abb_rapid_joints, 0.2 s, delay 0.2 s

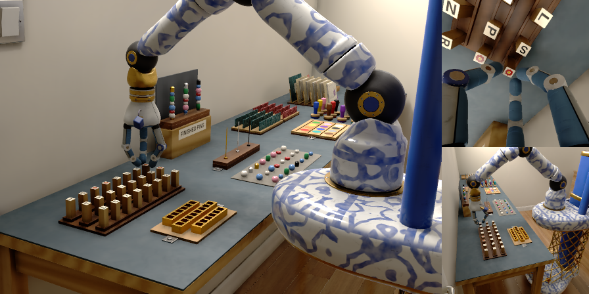R joints -6 46 -9 84 9 51 -6, 599 -2 61, 0 1 -100, 100 0 0, 17, tips 0 -28 147, 9 5 147, -9 5 147. Torso joints 519. Base. Camera -155 1070 482, 43 -86 -28, -89 -46 4
MoveAbsJ [-5.7,45.8,-9.3,83.9,9.0,51.1,-6.5], vmax, fine, tool0;
g_MoveTo 16.8;
Set_thumb [0.0,-28.2,146.7];
Set_index [9.0,5.4,147.0];
Set_middle [-9.0,5.4,147.0];
Set_torso [519.1];
Set_base [0.0,0.0,0.0];

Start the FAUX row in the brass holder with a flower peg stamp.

MoveAbsJ [-5.7,46.5,-9.2,84.1,9.2,50.1,-6.6], vmax, fine, tool0;
g_MoveTo 13.1;
Set_thumb [0.0,-27.2,147.7];
Set_index [7.0,4.4,146.0];
Set_middle [-7.0,3.4,146.0];
Set_base [-0.1,0.0,0.0];
